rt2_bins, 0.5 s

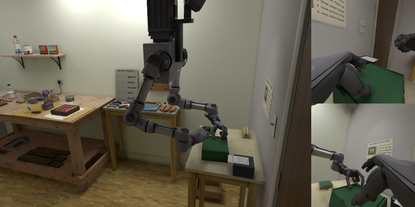R 299 -133 169, 11 83 -55, 61 39 69, 83, tips 15 -2 125, 25 96 126, 5 96 125, -11 40 66, -27 38 59. L 381 0 97, -7 -75 -66, -85 38 -35, 49, tips 19 -16 124, 24 -80 125, 5 -80 125, -11 -40 66, -27 -38 60. Base. Camera 524 -1380 811, -38 87 -32, 92 39 -4

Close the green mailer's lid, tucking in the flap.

0 128 128 128 128 128 128 53 129 131 128 128 125 128 128 124 128 128 128 128 128 128 128 128 128 136 128 128 128 102 125 131 128 128 128 128 128 128 128 128 128 128 128 128 128 128 128 128
